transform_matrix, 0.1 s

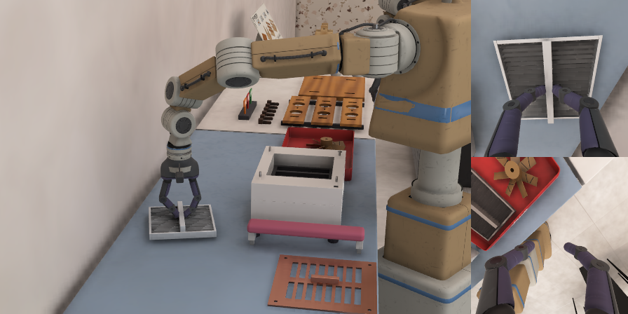R 359 -287 955, 0 0 -100, -17 -99 0, 48, tips 0 -33 146, 0 32 146. L 420 495 819, 0 0 -100, 63 78 0, 6, tips 0 11 145, 0 -12 146. Base. Camera -841 1582 1576, 66 -67 -35, -71 -70 0
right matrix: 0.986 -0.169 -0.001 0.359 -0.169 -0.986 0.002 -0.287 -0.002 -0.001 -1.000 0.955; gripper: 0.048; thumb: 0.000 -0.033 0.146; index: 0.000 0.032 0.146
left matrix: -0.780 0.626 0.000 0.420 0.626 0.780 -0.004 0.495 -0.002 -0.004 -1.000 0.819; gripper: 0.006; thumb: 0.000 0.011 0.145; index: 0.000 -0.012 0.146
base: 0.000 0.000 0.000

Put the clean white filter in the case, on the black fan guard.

right matrix: 0.986 -0.169 -0.001 0.359 -0.169 -0.986 0.001 -0.287 -0.001 -0.001 -1.000 0.955; gripper: 0.049; thumb: 0.000 -0.034 0.146; index: 0.000 0.033 0.146
left matrix: -0.780 0.626 -0.002 0.420 0.626 0.780 -0.004 0.495 -0.002 -0.004 -1.000 0.833; gripper: 0.000; thumb: 0.000 -0.002 0.139; index: 0.000 0.010 0.135
